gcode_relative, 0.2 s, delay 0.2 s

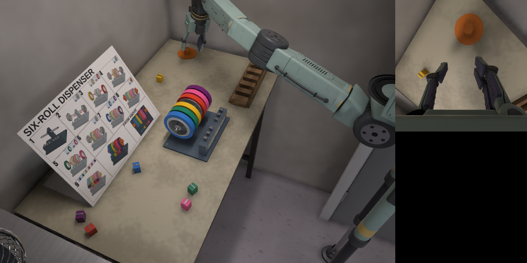R 981 -73 102, 24 4 -97, -48 -86 -15, 58. Base. Camera 180 765 864, 45 -49 -74, -74 -67 -1

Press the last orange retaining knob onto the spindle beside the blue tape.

G91 G1 X23.3 Y-16.3 Z-0.5 A-5.6 B-5.0 C3.6 S58.4
